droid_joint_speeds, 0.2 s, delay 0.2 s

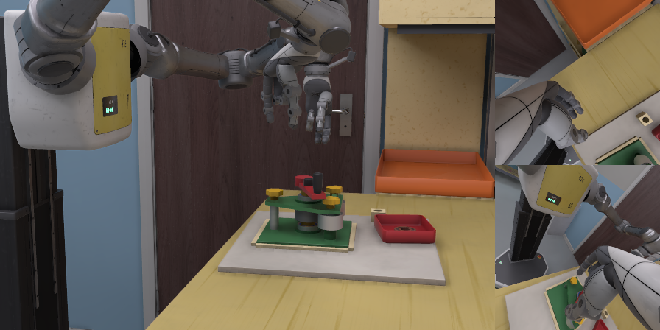R joints 110 66 -118 100 -23 66 78, 506 -148 272, -1 2 -100, -58 81 2, 42, tips 12 10 134, 17 91 135, 7 47 80, -11 44 71. L joints 43 71 -30 123 92 -99 148, 547 289 188, 0 -71 -71, 0 -71 71, 30, tips 15 -27 135, 26 -74 136, 7 -74 135, -11 -43 71. Torso joints 744. Base. Camera 676 -1395 411, -18 97 -18, 98 18 0

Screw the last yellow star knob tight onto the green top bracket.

[-0.03, -0.02, 0.01, -0.04, 0.03, 0.05, -0.04, 0.59, 0.000, 0.000, 0.000, 0.000, 0.000, 0.000, 0.000, 0.000, 0.000, 0.000, 0.000, 0.000, 0.00, 0.00, 0.00, 0.00, 0.00, 0.00, 0.00, 0.71, 0.000, 0.000, 0.000, 0.000, 0.000, 0.000, 0.000, 0.000, 0.000, 0.000, 0.000, 0.000, 0.000, 0.000, 0.000, 0.00]
